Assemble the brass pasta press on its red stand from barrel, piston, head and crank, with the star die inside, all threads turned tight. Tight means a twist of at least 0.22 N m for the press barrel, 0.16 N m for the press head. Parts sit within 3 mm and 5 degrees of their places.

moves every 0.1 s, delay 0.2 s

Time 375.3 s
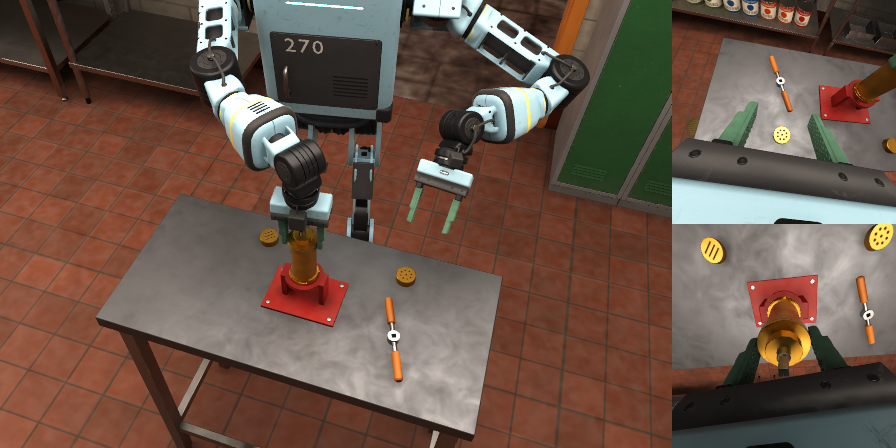C549 R487734448500600500597500476062e442680511 L551735459470567432409500540066e630702541

R501500500500551499500
R501500500500551499500
R501500500500551499500e500505501
R501500500499551500500
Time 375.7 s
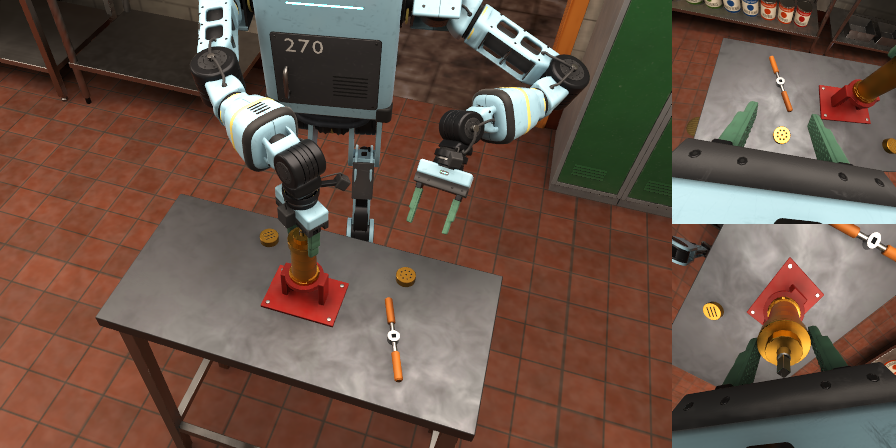C549 R487734448500600500553500415062e443680511 L551735459470567432409500540066e630702541

R501500500499552500500
R501500500499552499500
R501500499499551499500
R501500499499551500500
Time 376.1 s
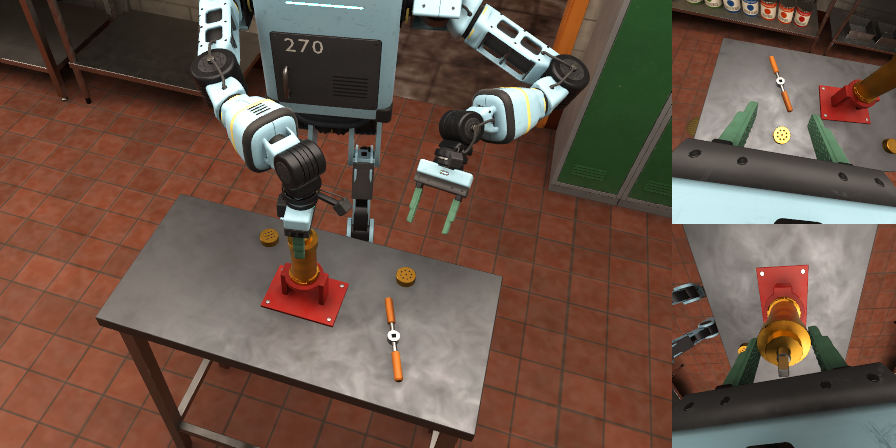C549 R487734448500600500477500403062e443682511 L551735459470567432409500540066e630702541

R501500499499551500500
R501500499499551500500
R501500499499551500500
R501500499500551500500
